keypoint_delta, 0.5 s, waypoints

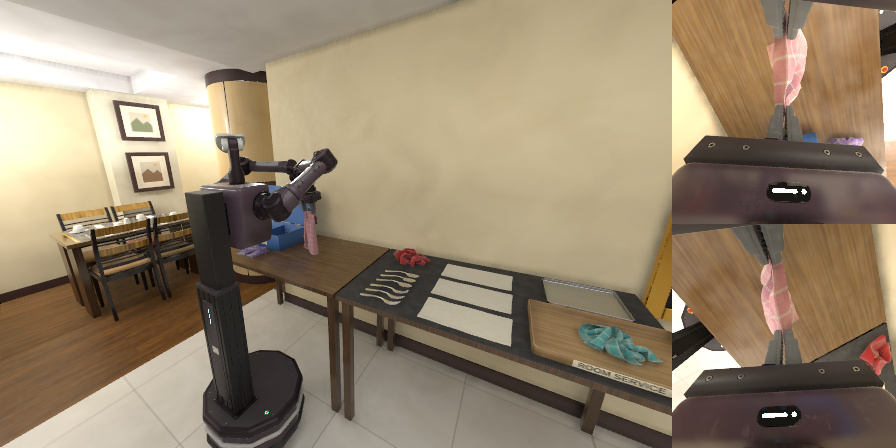R -148 331 1503, 5 98 19, 83 -15 54, 4. L -210 331 1585, 19 98 -1, -83 16 -54, 3. Base. Camera 656, -1 26 96, 100 3 0

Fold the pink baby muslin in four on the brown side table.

R526436539501499509484498514 L496436511508501516502497534 B500500500
